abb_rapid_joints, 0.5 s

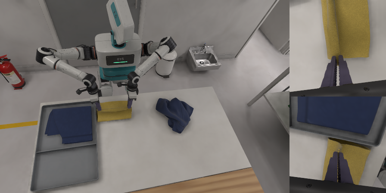R joints 135 47 -125 118 -71 66 -30, 439 -187 94, 20 11 -97, -98 0 -21, 3. L joints 138 11 -128 104 -54 52 -22, 449 22 94, 20 -10 -97, -98 1 -21, 7. Torso joints 247. Base. Camera 1085 -119 1194, -53 20 -83, 21 97 11
T_ROB_R: MoveAbsJ [134.9,47.1,-125.2,117.6,-71.1,66.4,-29.9], vmax, fine, tool0;
T_ROB_R: g_MoveTo 3.3;
T_ROB_L: MoveAbsJ [138.3,11.4,-128.4,103.9,-53.8,52.0,-21.9], vmax, fine, tool0;
T_ROB_L: g_MoveTo 7.0;
Set_torso [247.0];
Set_base [0.0,0.0,0.0];

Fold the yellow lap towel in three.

T_ROB_R: MoveAbsJ [133.5,53.2,-125.9,133.4,-85.3,63.8,-16.3], vmax, fine, tool0;
T_ROB_R: g_MoveTo 0.0;
T_ROB_L: MoveAbsJ [144.4,7.0,-132.5,118.7,-63.2,39.0,-4.9], vmax, fine, tool0;
T_ROB_L: g_MoveTo 5.3;
